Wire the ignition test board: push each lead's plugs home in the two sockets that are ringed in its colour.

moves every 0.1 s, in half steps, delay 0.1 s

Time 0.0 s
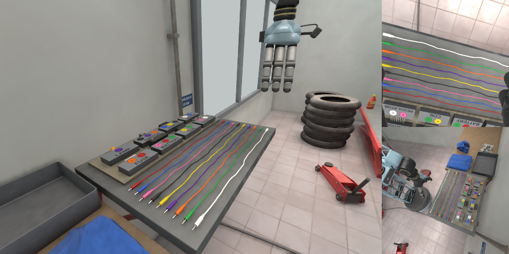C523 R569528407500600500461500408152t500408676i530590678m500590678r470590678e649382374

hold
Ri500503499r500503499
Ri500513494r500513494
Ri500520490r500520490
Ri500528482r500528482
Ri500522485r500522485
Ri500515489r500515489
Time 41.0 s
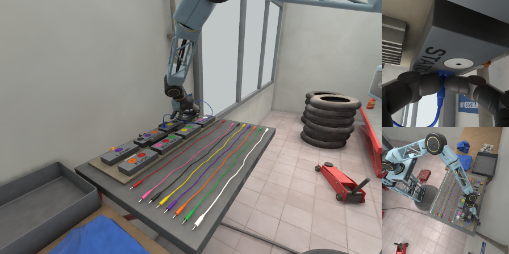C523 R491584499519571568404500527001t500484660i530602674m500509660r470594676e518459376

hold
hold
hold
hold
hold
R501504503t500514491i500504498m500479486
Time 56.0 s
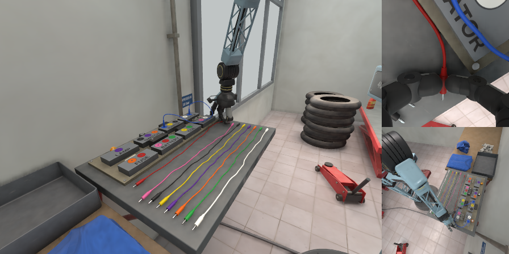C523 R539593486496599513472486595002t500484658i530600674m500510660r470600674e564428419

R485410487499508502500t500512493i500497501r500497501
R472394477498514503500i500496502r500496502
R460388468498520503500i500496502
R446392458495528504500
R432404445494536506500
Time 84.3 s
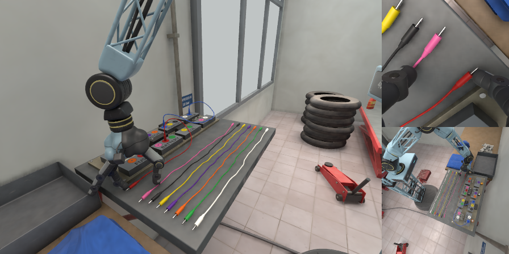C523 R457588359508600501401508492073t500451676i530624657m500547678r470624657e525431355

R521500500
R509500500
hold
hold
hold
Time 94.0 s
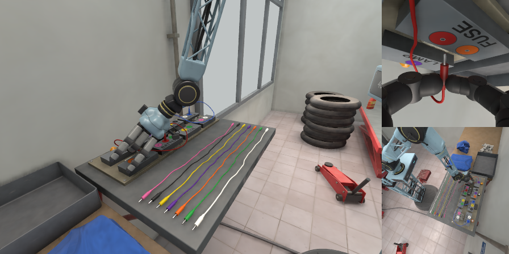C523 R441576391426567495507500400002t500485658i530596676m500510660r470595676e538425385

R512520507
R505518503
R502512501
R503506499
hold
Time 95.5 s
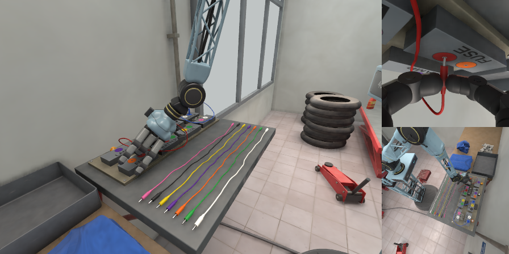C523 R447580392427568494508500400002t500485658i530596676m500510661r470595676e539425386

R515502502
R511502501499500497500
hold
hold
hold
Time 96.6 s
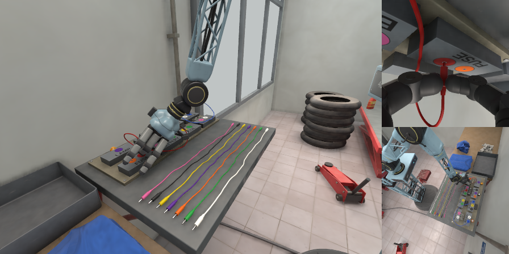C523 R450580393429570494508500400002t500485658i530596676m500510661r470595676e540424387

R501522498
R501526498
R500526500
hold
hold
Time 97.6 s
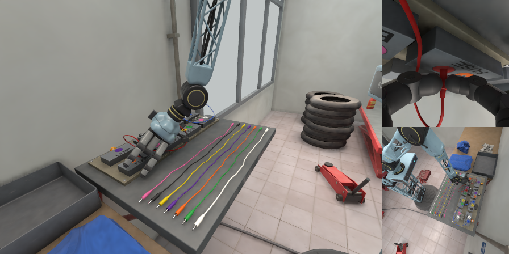C523 R450583393429570494508500400002t500484658i530595676m500510661r470594676e538426387

Rt500498500m500502500
Rt500495500i500502499m500506500r500502499
R500496500t500492500i500515492m500509500r500515493
R504480500t500492500i500517491m500510500r500517491
R506456501t500495500i500517490m500507500r500520488
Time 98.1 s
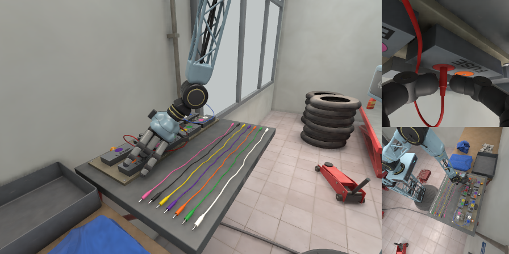C523 R450582393429570494508500400015t500479658i530602673m500517661r470602673e539426387

R500426500502500505500i500516489m500504499r500515489
R485404498499500513500i500513490r500513490e544442495
R464392495497500521500i500510492r500509493e544450500
R453394494496498523500
R461416480498488512500
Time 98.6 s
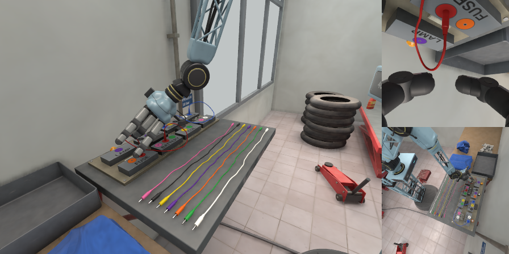C523 R446560392422563494508500400024t500475658i530622659m500522660r470623658e547414385

R477442464498476499500t500501500i500502499r500500499
R495466465499474490500
R502486476500478488500r500501499
R506500481502484488500
R508506482502486488500i500502498
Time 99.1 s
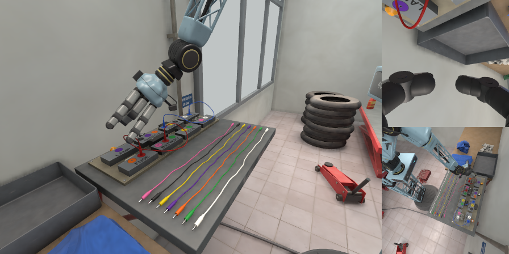C523 R442549385426565481524499403023t500476658i530623658m500522660r470625657e556408390

R508504482501486487500i500502498
R509504484500486488500
R509504484501486489500
R509506480502486488500i500503497
R509508475504484484500
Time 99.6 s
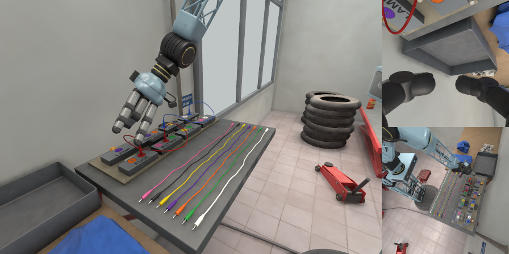C523 R444550380436572474535498406023t500476658i530622659m500522660r470625657e560409397

R512510475505482482500
R514510471506480481500
R514508471506480481500
R516510468507478479500
R518514464511474476500
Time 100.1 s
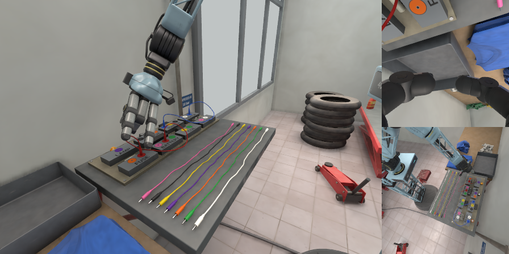C523 R448552373452582468550496413023t500476658i530623659m500522660r470625657e552406381

R518516460512472475500
R519520454516470472500
R521522450518466471500
R523526444522462469500
R524534438525462468500
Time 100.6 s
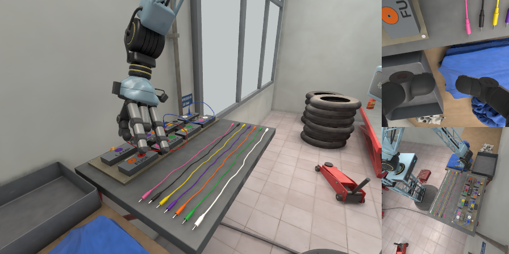C523 R453557362481594470570492429023t500476658i530622659m500522660r470625657e542408359

R525548436527462469500
R521568443525466475500
R517584454522472481500
R513590466515480486500e453570421
R507582476509488492500e460568425
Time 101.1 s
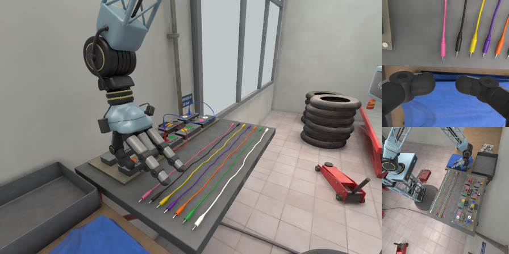C523 R459573349508599489585487449023t500476658i530622659m500522660r470625657e530419335

R504566484507492495500e470558435
R502546492e483542453
hold
hold
R502498501
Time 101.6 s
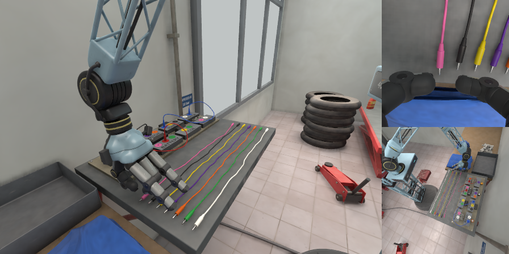C523 R459586346512599493587486453023t500476658i530622659m500522660r470625657e523432321

hold
hold
R500480500e505494482
R500456500e515482465
R499426497e524472449
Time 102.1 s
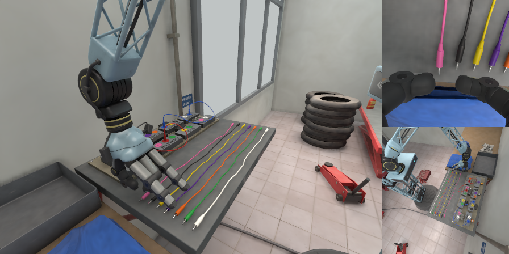C523 R460583346512599493587486453023t500476658i530622659m500522660r470625657e524432320

R500408500e533460454
R499390502e541454452
R499382502502500501500
R498376499504500505500
R499378502507500508500
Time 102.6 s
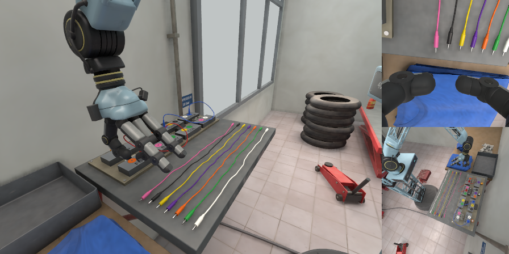C523 R459557346510599494587488453023t500476658i530622659m500522660r470625657e533421309

R499386502507500511500
R499402502507500511500e556444474
R497426501506498510500e542466466
R497450501505500507500
R500476500
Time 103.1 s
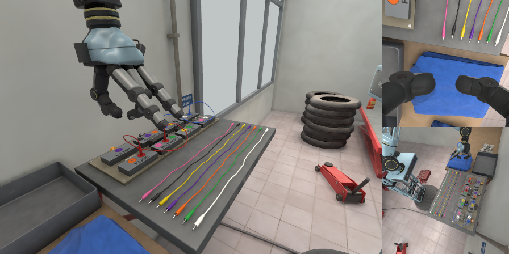C523 R459532346501600499588499453023t500476658i530622659m500522660r470625657e547405303

R499490502502500501500
hold
hold
hold
R501502498
R498502495497500501500
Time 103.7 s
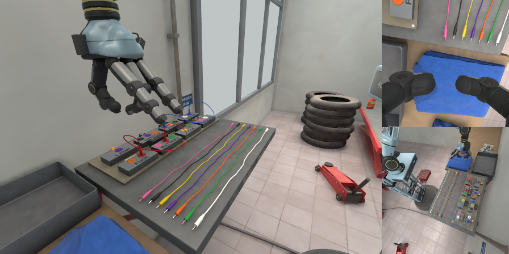C523 R459530346500600500588500453023t500476658i530622659m500522660r470625657e549404302

R496506491496500502500
R495508488495500504500
R494510483493500505500
R492512477489500507500
R489514475488500509500
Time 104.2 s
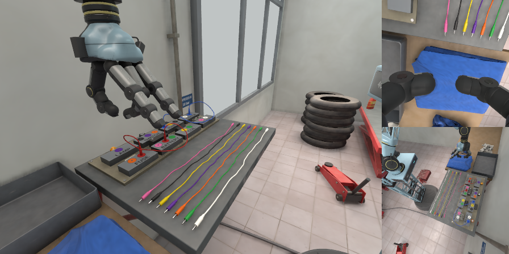C523 R458532344497600497588501453023t500476658i530622659m500522660r470625657e549404303

R488514473488500509500
R487514465487500511500
R485514462485500514500e506486526
R484512459484502516500e506484531
R482508458484504516500e507486532
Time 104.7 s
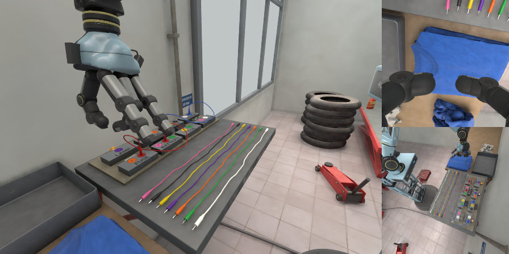C523 R454536335488598486588504453023t500476658i530622659m500522660r470625657e549402307

R482508455484504516500e506486531
R481504452483504518500e507486532
R483500453483506518500e509484533
R483498453483508518500e510484535
R482496455485510519500e510482535
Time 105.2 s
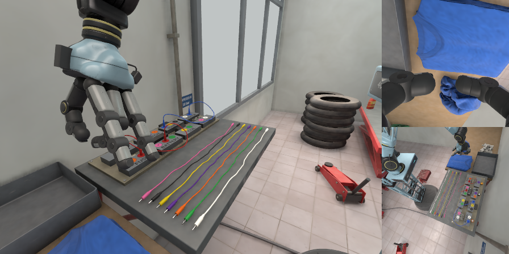C523 R449537323473593474585510448023t500476658i530622659m500522660r470625657e551399314

R483492456486512520500e513482535
R489488459487514518500e514480536
R492486461488514516500e516482537
R496486466489516515500e518482538
R502488469491518511500e519482536
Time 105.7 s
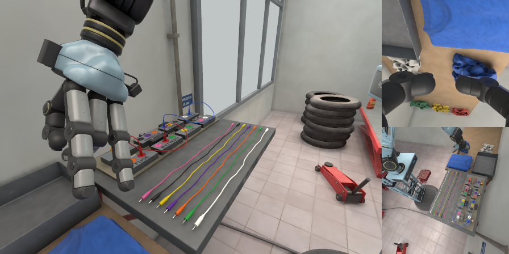C523 R445535312456584468577516438023t500476658i530622659m500522660r470625657e554394322

R509484473495518509500e520480534
R510486483501518507500e521480532
R508492502509518508500e516486528
R500498525519516506500e511492518
R492504546528512504500e502498508
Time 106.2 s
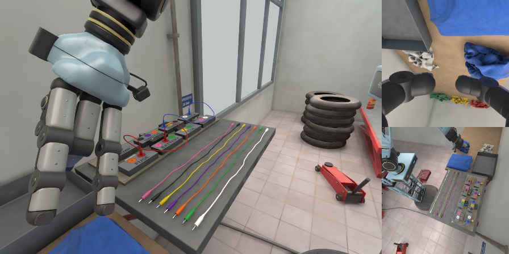C523 R446532308445580475564521426023t500476658i530622659m500522660r470625657e559390331

R488508562534510501500e496502502
R490508570538510498500e493506501
R494506575540510495500
R500504573541510493500
R509502574540510490500e491506492
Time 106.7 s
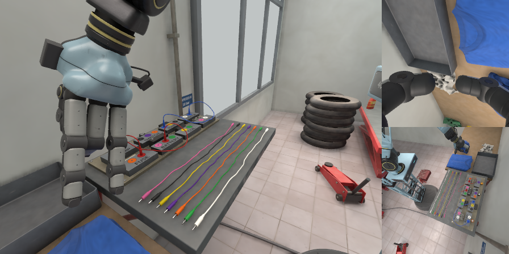C523 R444534324444583504557542430023t500476658i530622659m500522660r470625657e558390332

R514500572538510485500e493506489
R520496574534510480500e490508497
R524496571526512478500e491508504
R525496562517512478500e491506508
R522498547507512479500e491506511
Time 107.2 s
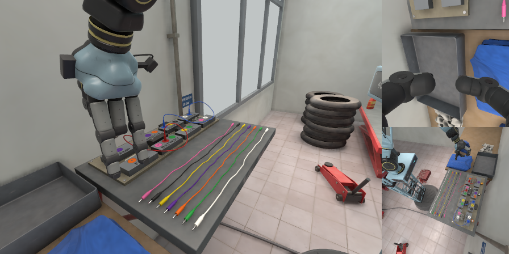C523 R449534343457584533559554440023t500476658i530622659m500522660r470625657e557391332

R516498537502510480500e492506514
R514500528496510482500e492506514
R515500522494508483500e494506515
R513500517491506483500e494504515
R514500512489504482500e494504515
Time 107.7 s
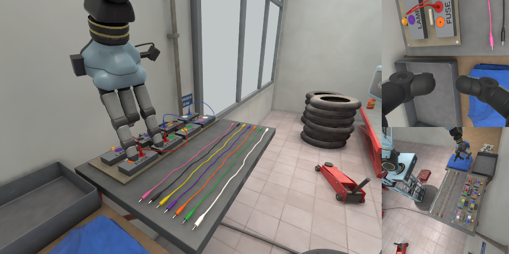C523 R454534352475590536562543435023t500476658i530622659m500522660r470625657e555393336

R511498509488504484500e496504516
R511498504487504486500e496504516
R510498499486502488500e497504514
R509498496486500488500e497502514
R507496495485500489500e497504514
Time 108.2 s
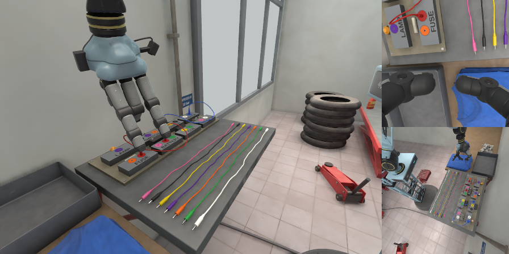C523 R458534353488596527565528429023t500476658i530622659m500522660r470625657e554393340

R506494494484500491500e498502512
R504494493486498492500e498504512
R500494491486498492500e498504512
R501496489485498494500e497504510
R500494491487498495500e498502508
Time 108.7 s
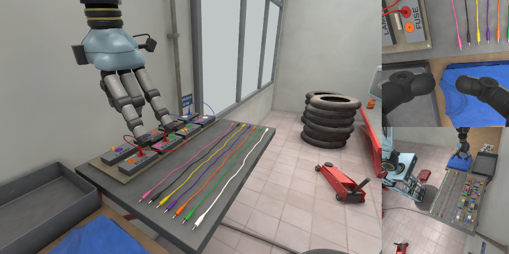C523 R459532350496599515568513428023t500476658i530622659m500522660r470625657e553394343

R500494491489498496500e500500509
R500494491490498497500e500502509
R498496492489498499500e500502509
R499494493492498498500
R498494495492500498500
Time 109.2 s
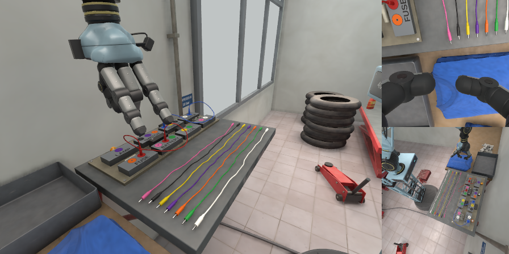C523 R459531348499600504569504428023t500476658i530622659m500522660r470625657e553395344

R498496495494500499500
Re498500499
hold
hold
hold
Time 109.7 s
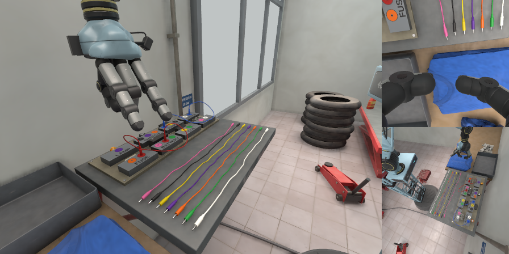C523 R459530347500600500570500428023t500476658i530622659m500522660r470625657e553395345

hold
hold
R501522498497494498500
R501548498496486495500
R502582501493478492500
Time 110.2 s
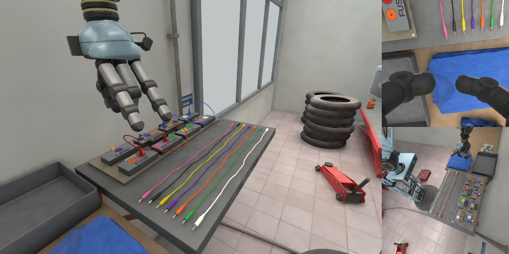C523 R459531346500600500571500429023t500476658i530622659m500522660r470625657e552395346

R501602498492472491500
R503618499490472490500e437570531
R503620499492474491500
R502616497494480494500
R502606497496486495500
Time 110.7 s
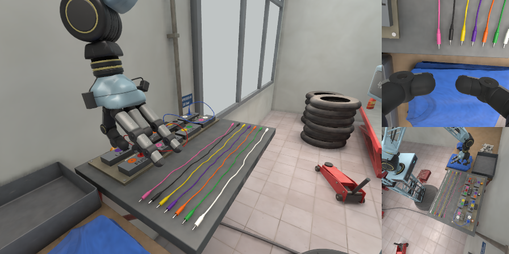C523 R459557346510599494584489447023t500476658i530622659m500522660r470625657e538411353

R502596501
R502590501498496499500
R501572498
R501552498e480532495
R500526500
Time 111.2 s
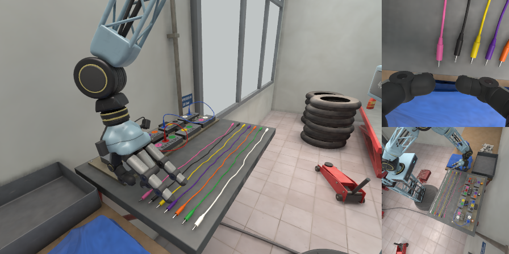C523 R460582346513599493587485454023t500476658i530622659m500522660r470625657e527427357

R502510501
hold
hold
R506508510t500502500i500502498m500498500
R511520520502502501500t500505500m500495500
